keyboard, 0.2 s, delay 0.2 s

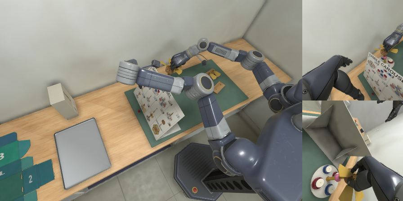R 192 770 724, -25 94 24, -85 -9 -52, 9, tips 15 30 124, 16 63 125, 7 44 74, -10 41 66, -21 40 59. L -44 563 471, 17 97 15, 28 10 -96, 96, tips 15 12 123, 21 -106 124, 4 -106 125, -13 -107 122, -28 -104 102. Base. Camera 981, 3 86 51, 100 -4 0

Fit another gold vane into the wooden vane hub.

R> r15 s1
